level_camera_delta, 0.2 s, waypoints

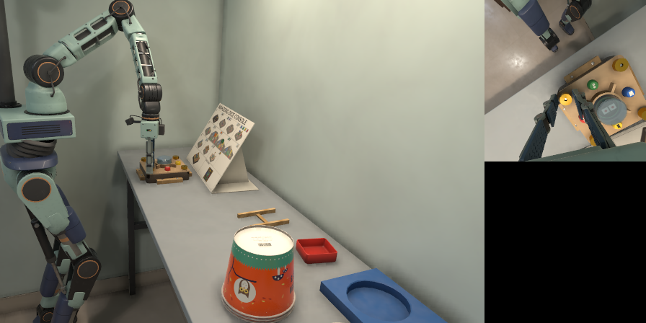R -317 481 1349, -1 100 -1, -11 1 99, 36. Base. Camera 543, 2 31 95, 100 -7 0

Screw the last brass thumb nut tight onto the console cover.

R501499498499434500500 B500500500
